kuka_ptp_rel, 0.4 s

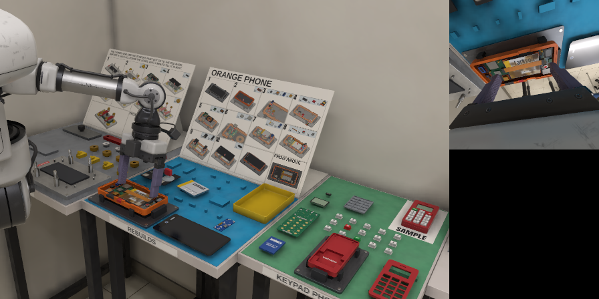R joints -69 109 92 116 -117 -90 -44, 611 71 58, -26 -1 -97, 0 -100 1, 101. Torso joints 553. Base. Camera -25 -634 550, 75 53 -39, 59 -81 3

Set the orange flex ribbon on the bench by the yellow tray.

PTP_REL {A1 0.22, A2 -1.27, A3 1.52, A4 0.37, A5 1.78, A6 0.94, A7 -0.25}
